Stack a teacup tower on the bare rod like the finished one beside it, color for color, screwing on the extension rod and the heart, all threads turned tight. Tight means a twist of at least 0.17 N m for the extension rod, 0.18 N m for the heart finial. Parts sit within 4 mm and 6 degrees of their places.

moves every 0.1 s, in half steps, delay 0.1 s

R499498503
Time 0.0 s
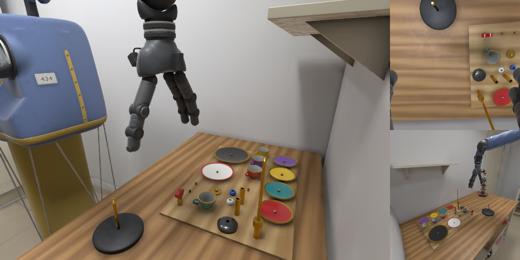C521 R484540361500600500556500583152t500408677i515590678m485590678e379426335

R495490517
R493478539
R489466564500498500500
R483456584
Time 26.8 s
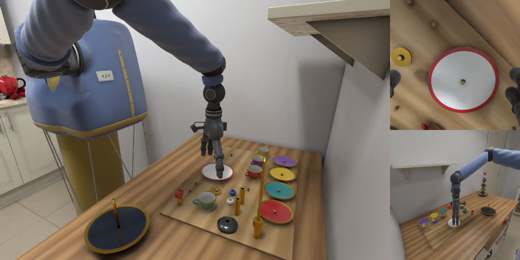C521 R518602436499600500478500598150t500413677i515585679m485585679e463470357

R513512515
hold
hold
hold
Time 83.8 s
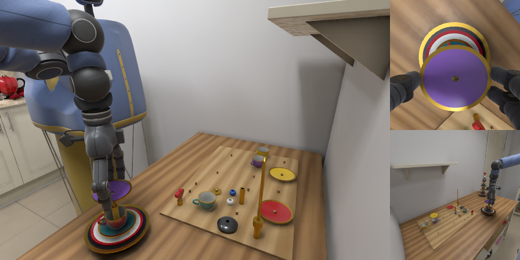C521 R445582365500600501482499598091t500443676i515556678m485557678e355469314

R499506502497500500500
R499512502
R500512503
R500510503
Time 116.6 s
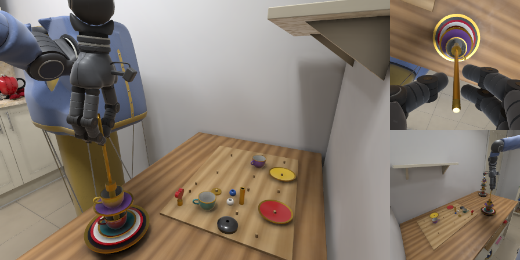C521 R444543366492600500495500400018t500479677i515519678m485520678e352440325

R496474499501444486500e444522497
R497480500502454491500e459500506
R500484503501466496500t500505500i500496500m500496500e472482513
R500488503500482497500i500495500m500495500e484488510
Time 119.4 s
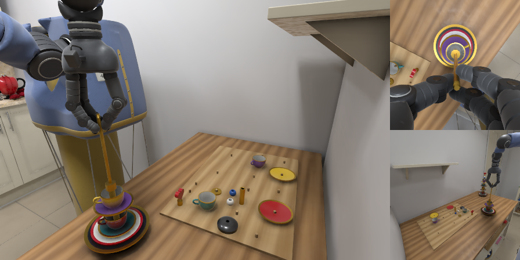C521 R446539367500600500402500519000t500491676i515510678m485502675e347439326

R503496502500598500500
R503496502500598500500e498508496
R503496500500598500500
R503496500500596500500e495508496
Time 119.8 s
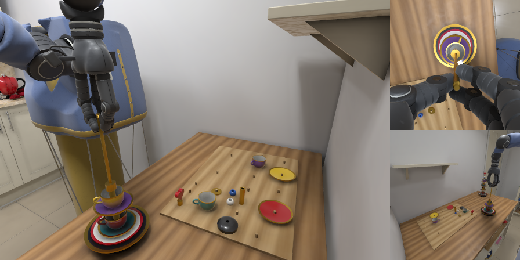C521 R447539366500600500440500580000t500491676i515510678m485502675e347439326

R502496501502596501500
R500496500500598500500e494510495
R500496500500598500500
R500496500500598500500e491512495
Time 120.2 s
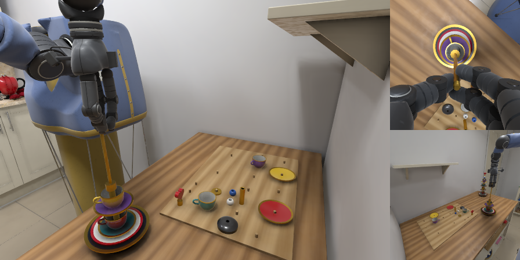C521 R447539365500600501508499600000t500491676i515510678m485502675e347440325

R498496499500598500500
R497496500500598500500e488512496
R497496500500598500500
R496496502500596500500e488512496
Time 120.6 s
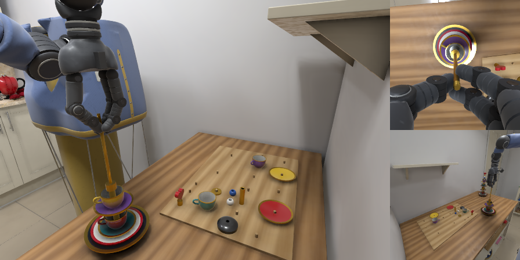C521 R446539364500600501573499568000t500491676i515510678m485502675e346442325

R496496502500598500500
R495496503500598500500e488512496
R495496503500596500500
R496496505500596500500i500483492e490510497
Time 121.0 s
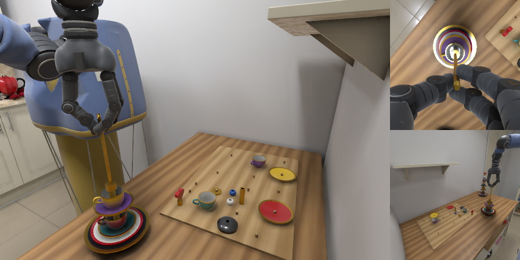C521 R445539363500600500600500503000t500491676i515510678m485502675e345444325

R495496506500594500500
R495496506500584500500e485486509
R498496506500568500500e487476513
R499496504500544500500
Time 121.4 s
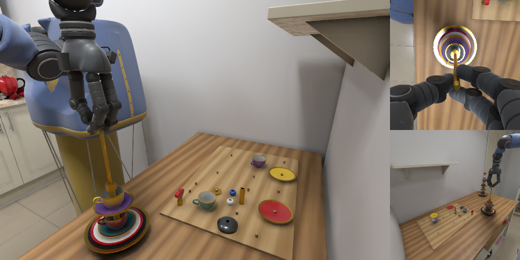C521 R444539364500600500583500444000t500491676i515510678m485502675e343440326

R500496503t500516492i500485493m500494497
Rt500507497i500493497m500497499
Rt500499500i500501500m500501500
Rt500498500i500502500m500502500
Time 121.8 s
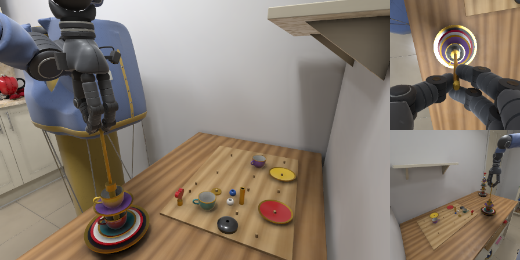C521 R444539364500600500578500438000t500490676i515510678m485502675e343441326

Rt500498500i500503500m500503500
Rt500497499i500504500m500504500
Rt500493500i500507500m500509502
Rt500493500i500504500m500510502
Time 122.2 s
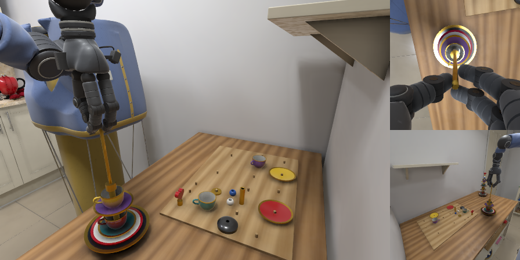C521 R444539364500600500578500438003t500485676i515515678m485507675e343440326

Rm500509502
Rt500498500m500506502
hold
Rt500501500m500502501
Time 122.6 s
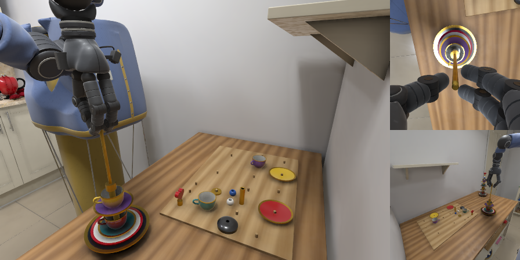C521 R444539364500600500578500438014t500481676i515517678m485516678e343440326

hold
R500498503500482500500
R503498502500458500500e496502499
R503496502498436499500
R503496502498418499500e497500500
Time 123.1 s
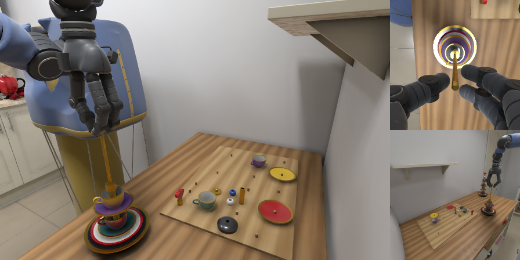C521 R445539364501600500593500462013t500481676i515517678m485517678e343440326

R506498502500408500500
R506496502500406500500e503500500
R505498504500406500500
R505496507498404499500e500500500
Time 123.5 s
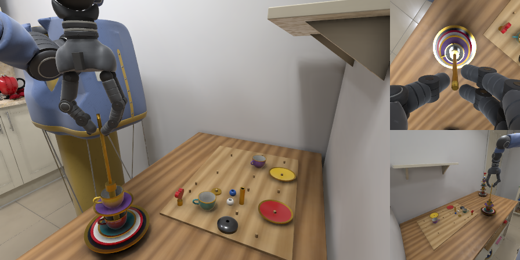C521 R446539364500600501595500531013t500481676i515517678m485517678e344439327

R505496507498402499500e502498501
R505496507500402500500e502498501
R504498508500402500500e502500501
R503498510498402499500
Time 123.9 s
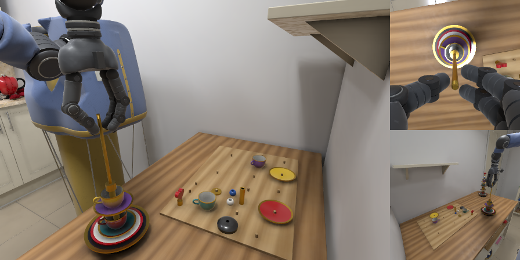C521 R447539364500600501550499587013t500481676i515517678m485517678e346437328

R501496508498402499500e500500500
R500498510500402500500
R500498510500402500500e499498502
R497498510500402500500e496498502
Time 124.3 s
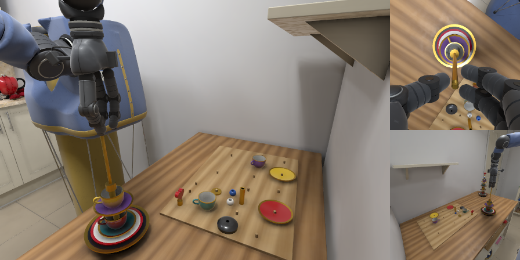C521 R447539366500600501478499598013t500481676i515517678m485517678e347436328

R495496509500402500500e494500501
R495496509500402500500e493502499
R495498509498402499500e493502499
R494498508498404499500e491504498
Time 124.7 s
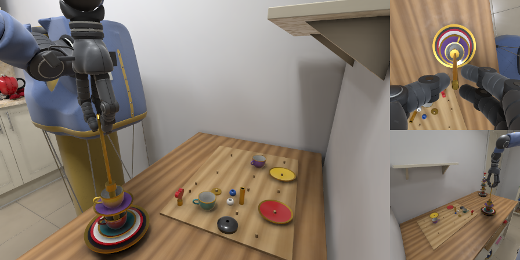C521 R446539367499600501418499558013t500481676i515517678m485517678e347434329

R493496505500404500500e490502500
R493496505500406500500e488506499
R495496503500406500500e488504499
R493498502500406500500
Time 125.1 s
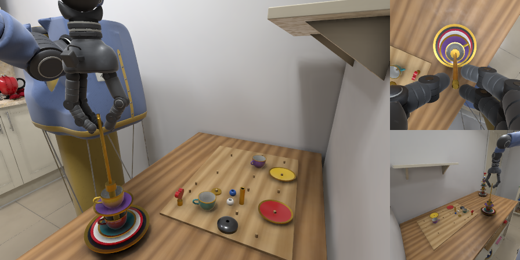C521 R445539367499600500400499490013t500481676i515517678m485517678e345434329

R493498502500406500500e487508497
R494498501500406500500
R496496499498406499500e487506497
R496498499498406499500
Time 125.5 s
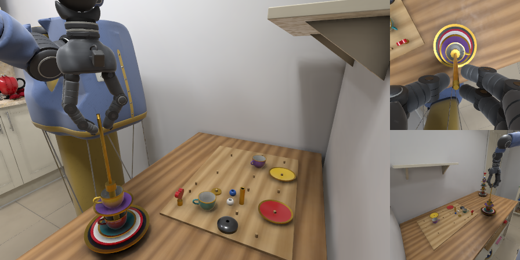C521 R444539367500600500431500428013t500481676i515517678m485517678e344434330

R496498499500406500500e487508497
R497498498500406500500
R498496496500406500500e488506499
R498496496500410500500
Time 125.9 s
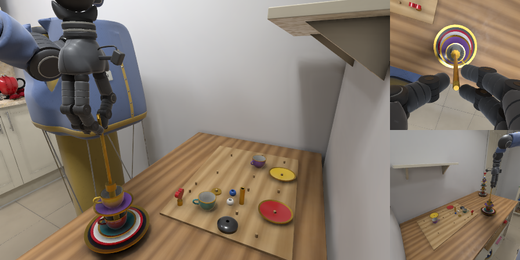C521 R443539366500600500494500400013t500481676i515517678m485517678e342435330

R498496499500422500500e491504498
R500498500498442499500t500505500i500495500m500495500
R502498501498470499500
R500498503t500505500i500495500m500495500
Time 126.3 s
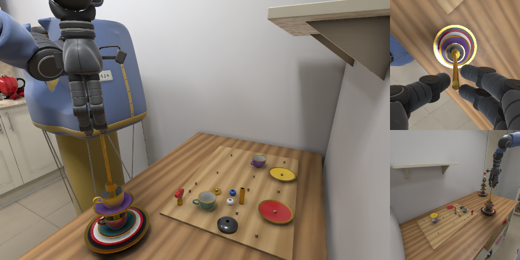C521 R443539365500600500537500407007t500485676i515514678m485514678e342434330

Rt500505500i500495500m500495500
Rt500505500i500495500m500495500
Rt500499500i500495500m500495500
Rt500505497i500495498m500496498
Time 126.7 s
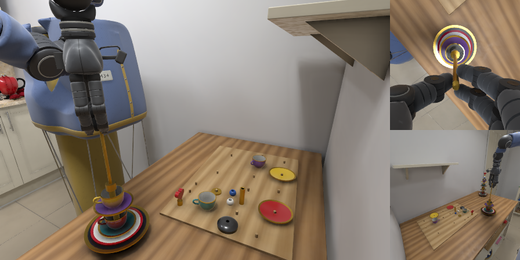C521 R443539365500600500537500407000t500488677i515511679m485508678e342434330

Rt500513493i500490494m500492495
Rt500515493i500490494m500492495
Rt500509497i500493497m500498499
Rt500509497i500491497m500498500
Rt500511495i500489496m500497499
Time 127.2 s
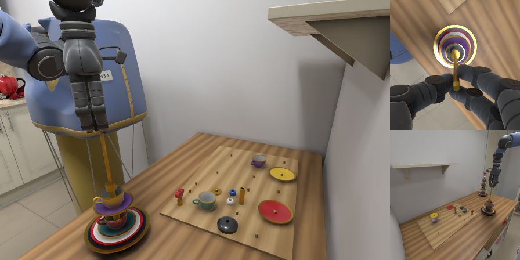C521 R443539365500600500537500407000t500490676i515511678m485504676e342434330

Rt500513494i500487495m500495498
Rt500515493i500486494m500493497
Rt500517491i500484493m500492496
R500496503500508500500t500518490i500483492
R499496504500530500500t500519491m500492496
R498496506500554500500m500492496e496504499
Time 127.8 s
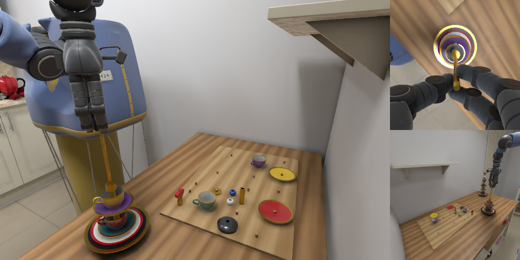C521 R443539365500600500528500404000t500491675i515510678m485502675e342435329

R499496507500576500500
R501496508500590500500t500518491e500504497
R501496508500594500500i500482492
R501496508500596500500e501504498
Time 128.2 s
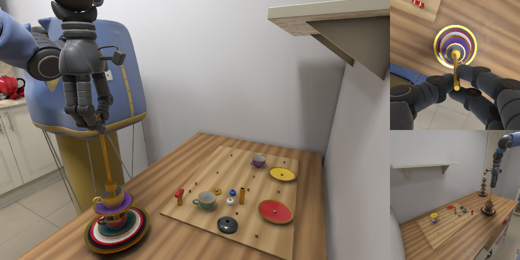C521 R444539366500600500467500406000t500491676i515510678m485502675e343434329

R501496508500596500500
R504496508500594500500e502506497
R504496508502594501500e502504497
R503496505502596501500e502506497
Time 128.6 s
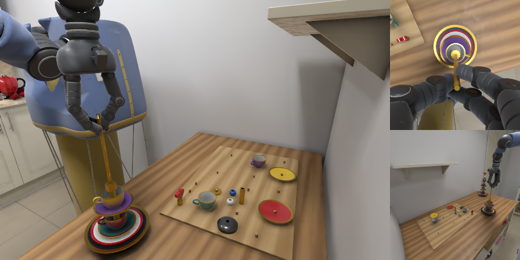C521 R445539367500600500413500450000t500491676i515510678m485502675e345434329

R503496505500596500500
R503496505500594500500e501508496
R505496504500594500500
R505496504500594500500e501508496
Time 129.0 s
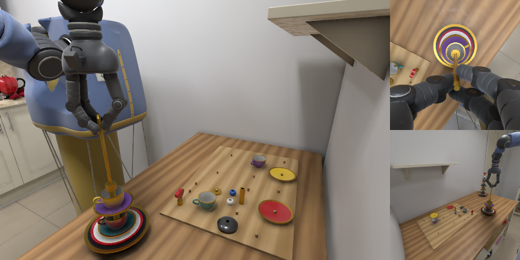C521 R446539367500600500402500519000t500491676i515510678m485502675e346434329

R503496502500596500500
R503496502500598500500e498508496
R504496501500598500500
R503496500500598500500e497510495
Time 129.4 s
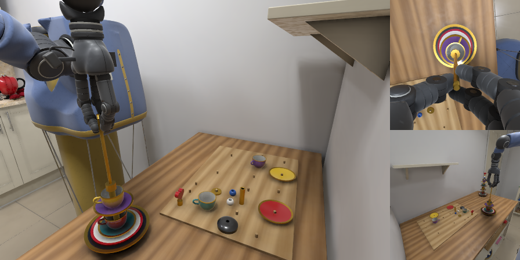C521 R447539366500600500439499579000t500491676i515510678m485502675e347435328

R501496498500598500500
R500496500500598500500e494512495
R500496500500598500500
R498496499500598500500e491512495
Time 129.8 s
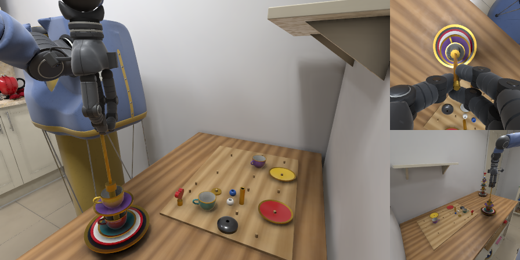C521 R447539365500600501508499600000t500491676i515510678m485502675e347436328

R498496499500598500500
R497496500500598500500e489512494
R497496500500600500500
R497496500500600500500e487512495
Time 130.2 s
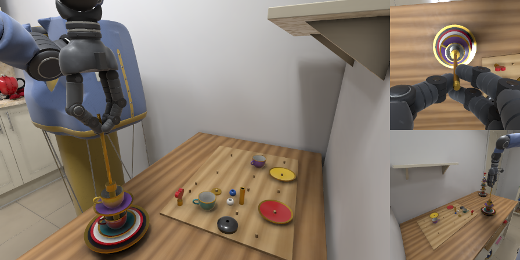C521 R446539364500600501573500568000t500491676i515510678m485502675e346438327

R496496502500598500500
R495496503500594500500e488512496
R495496503500594500500
R495496503500594500500e488512496
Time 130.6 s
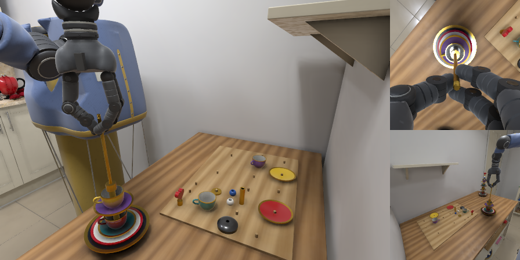C521 R445539363500600501600500503000t500491676i515510678m485502675e344439327

R496496505500594500500
R496496505500584500500e490510497
R496496505500570500500
R498496506500544500500
